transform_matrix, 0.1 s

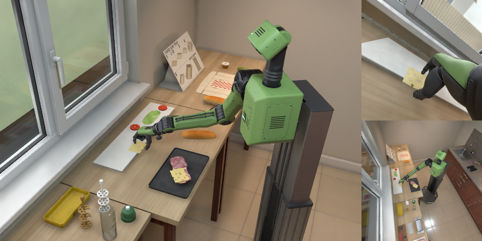R 508 -472 34, 23 -12 -97, 80 -54 26, 36, tips 15 11 125, 15 81 126, 6 44 75, -10 40 66. Base. Camera 606 1194 1281, -15 -82 -55, -99 17 2
matrix: 0.553 0.801 0.231 0.508 0.833 -0.540 -0.120 -0.472 0.029 0.259 -0.966 0.034; gripper: 0.036; thumb: 0.015 0.011 0.125; index: 0.015 0.081 0.126; middle: 0.006 0.044 0.075; ring: -0.010 0.040 0.066
base: 0.000 0.000 0.000

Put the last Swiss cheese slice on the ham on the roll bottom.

matrix: 0.552 0.801 0.233 0.514 0.833 -0.541 -0.113 -0.475 0.036 0.256 -0.966 0.025; thumb: 0.015 0.012 0.125; middle: 0.006 0.044 0.074; ring: -0.010 0.040 0.065
